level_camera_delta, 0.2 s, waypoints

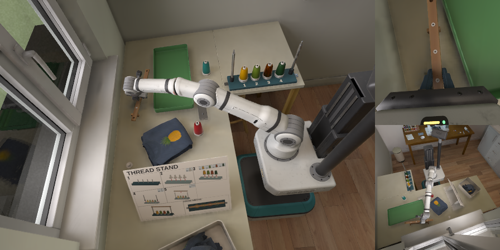R -385 1048 837, -11 90 41, 98 17 -12, 23. Base. Camera 1907, -9 85 51, 99 11 0

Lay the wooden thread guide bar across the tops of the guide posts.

R545469513500509500491 B500500500
